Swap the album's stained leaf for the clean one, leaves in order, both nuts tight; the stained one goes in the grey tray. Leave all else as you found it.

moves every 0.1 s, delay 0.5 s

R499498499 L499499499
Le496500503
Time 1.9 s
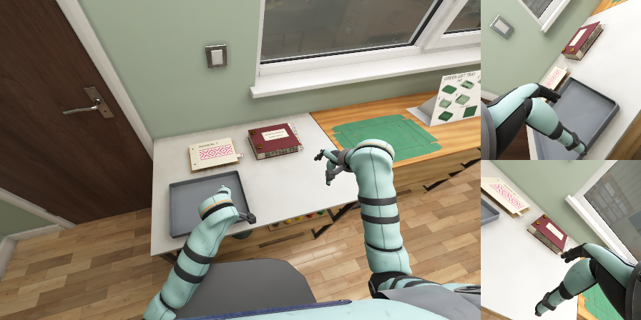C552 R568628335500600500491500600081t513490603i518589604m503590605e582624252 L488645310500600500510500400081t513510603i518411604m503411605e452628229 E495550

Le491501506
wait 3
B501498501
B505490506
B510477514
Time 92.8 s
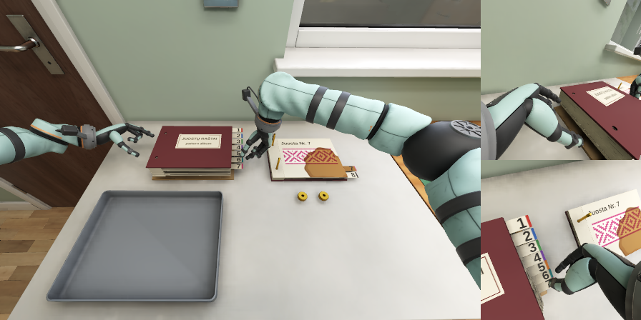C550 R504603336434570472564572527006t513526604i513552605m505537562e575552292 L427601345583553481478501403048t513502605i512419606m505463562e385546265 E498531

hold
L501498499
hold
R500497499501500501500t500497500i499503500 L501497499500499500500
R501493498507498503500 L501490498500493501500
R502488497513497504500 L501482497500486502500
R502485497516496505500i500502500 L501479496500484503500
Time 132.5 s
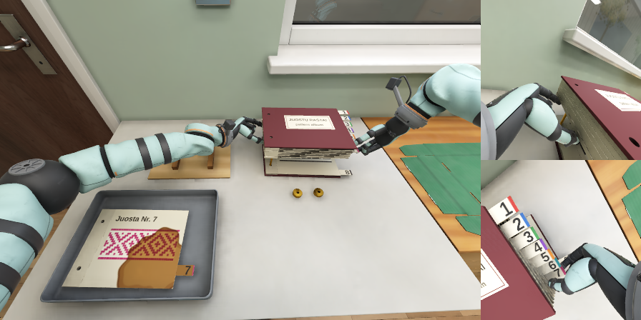C550 R577592333412545483544589508006t513526605i513552605m505537563e618544263 L516597353592538498498499400042t511498605i512423606m505463558e419567284 E498531

Lt501495500i501505500m500500498
Ri500497500 L500498497
R503500499501500500500 L503499497501499500500t502498500i501501500
R506503500502500500500 L506500497502499500500t502501500i501499500m500500498
R505505499i500496499 L505501498502500502500t502502500i501498500m500500499
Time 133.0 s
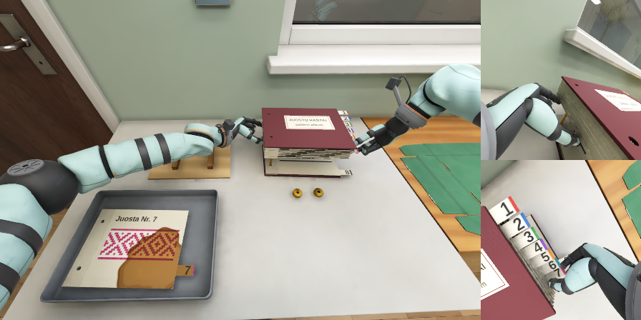C550 R577592333412545483544589508006t513526605i513552605m505537563e618544263 L516597353592538498498499400044t511499605i512422606m505463560e419567284 E498531

R503504499 L504502498501500503500t502503500i501498500
R501501499 Li501498500m500500501
R499499498 Lm500500502
Lt502503500i501498500
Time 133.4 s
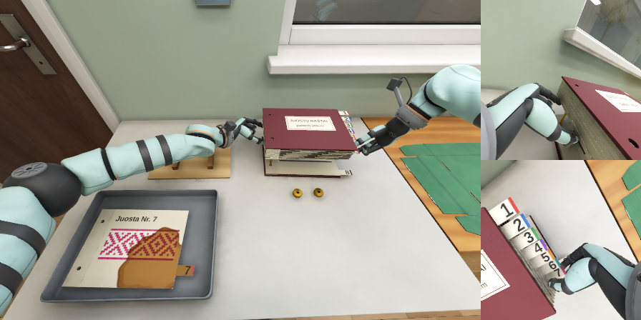C550 R578593333412545483544589509007t513526605i513553606m505537563e618544263 L517598353592538499499500400039t511496605i512425606m505463558e420569284 E498531

Ri501496498 Lm500500502
hold
L500498498
R500498499499500500500i500497499 L500498498499500500500m500500501
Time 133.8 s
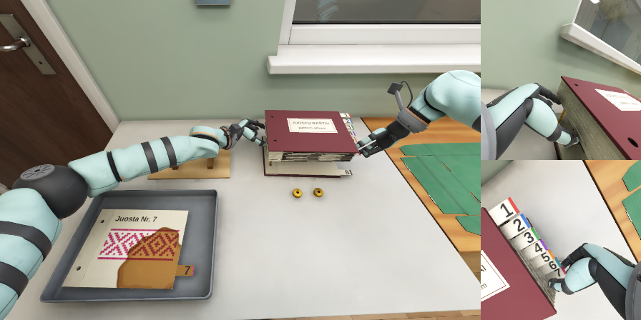C550 R579595333412545483544589510007t513526605i513553606m505537563e618545263 L519599353591541500499501400042t511498605i512423606m505463557e421570284 E498531

L499498498
hold
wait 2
R498499499501499499500 L499499497501499501500
R498501498i500497500 L499501497
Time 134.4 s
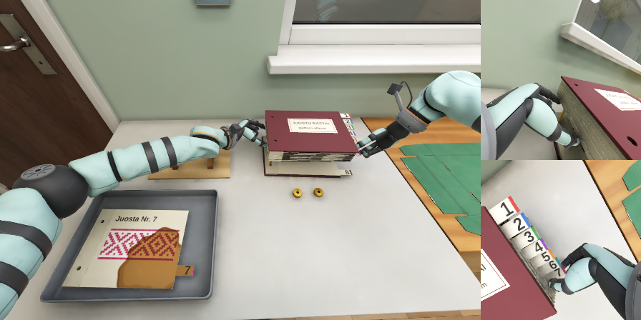C550 R580596333412545483544589509006t513526605i513552605m505537563e618546263 L519599353591541499499500400044t511499605i511422606m505463560e422570284 E498531

R498501498 L499500498i501499500
Ri500496500 L499499498
R499499499 L499499497
R499500498501500499500 L500500497
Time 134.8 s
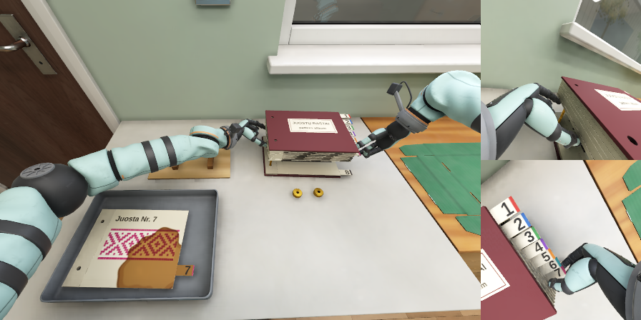C550 R580596333412545483544589509006t513526605i513552605m505537563e618546263 L519600353591541499499500400044t511500605i511422606m505463560e421570284 E498531

R498501498 L500501498501500501500
R498501498500500499500 L499502498
R498502498 L500502498500500501500
R499502498 L500501498
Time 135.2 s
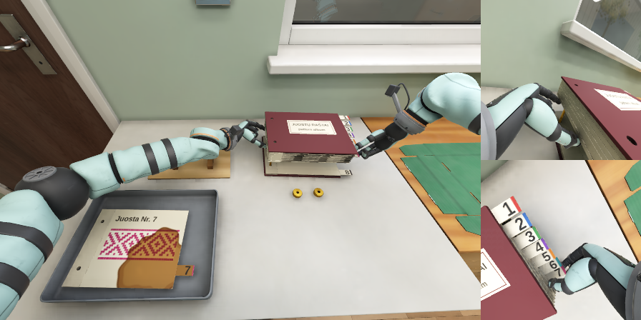C550 R579597333413545482544589510007t513526605i513553606m505537563e618546263 L518601353591542500500501400045t511500605i511422606m505463560e421571284 E498531

Ri501496499 L500500497
Ri501496498
hold
hold
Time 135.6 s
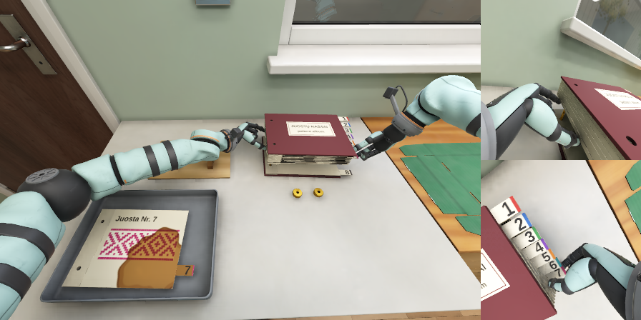C550 R579599333413547483545588510006t513526605i513553606m505537563e618547263 L518603353590543500500501400045t511500605i511422606m505463560e422572283 E498531

R499498498i500497499 L500498498
R499500499501500499500 L500499498
R499502499 L500502498500500501500
R498503498500500499500 L500504498500500502500
R498503499 L499504498m500500501
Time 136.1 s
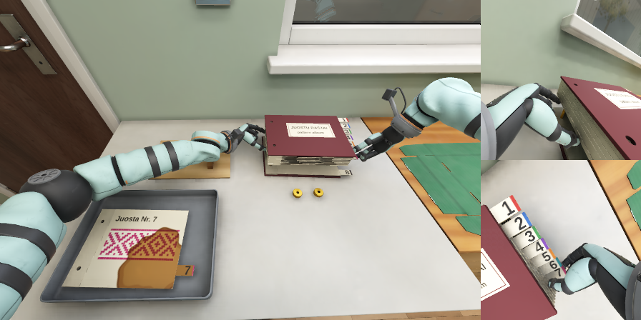C550 R579599333413547483546588510006t513526605i513552605m505537563e618547263 L519604353590543500500501400045t511500605i511422605m505463560e422573283 E498531

R499501499500500499500i500498500 L499502498
R499499499 L500501498t502502500i501498500m500500502
Lt502503500
Li500499500
